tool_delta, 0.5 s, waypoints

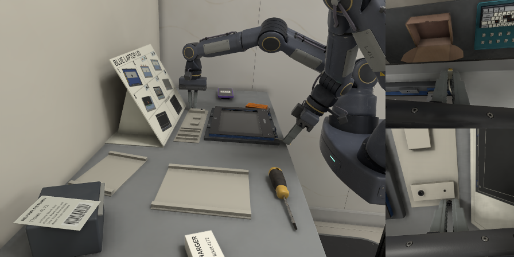R 4 375 1187, 0 100 0, -99 0 14, 8. L 309 380 856, -44 88 16, -34 0 -94, 7. Base. Camera 396, 0 37 93, 100 -1 0

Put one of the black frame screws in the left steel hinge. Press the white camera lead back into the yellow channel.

R500499486500500500497 L500501497499501498497
